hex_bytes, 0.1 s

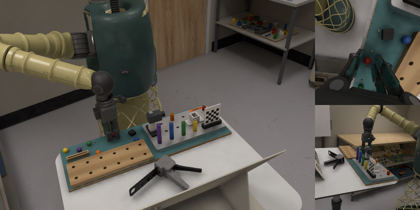R -225 752 866, 0 100 1, 40 1 -92, 34. Camera 785, -3 59 81, 100 6 0

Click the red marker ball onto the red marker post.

800800800800800800EA6
